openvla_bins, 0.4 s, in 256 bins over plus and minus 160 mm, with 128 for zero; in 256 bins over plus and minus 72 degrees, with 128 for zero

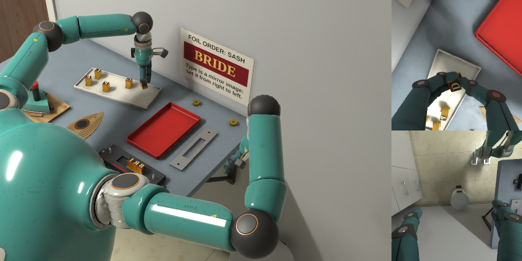R 146 126 1313, -3 73 68, -80 -43 42, 126, tips 0 -75 146, 12 74 147, -12 74 147. L -180 -177 1823, -2 73 68, -4 68 -73, 7, tips 0 12 144, 12 -6 143, -12 -17 146. Base. Camera 1207, 3 -73 -68

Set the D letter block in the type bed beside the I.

128 128 128 128 128 128 255 128 128 128 128 128 128 128 128 128 120 174 73 133 89 86 0 128 128 128 128 128 128 128 128 128 128 128 128
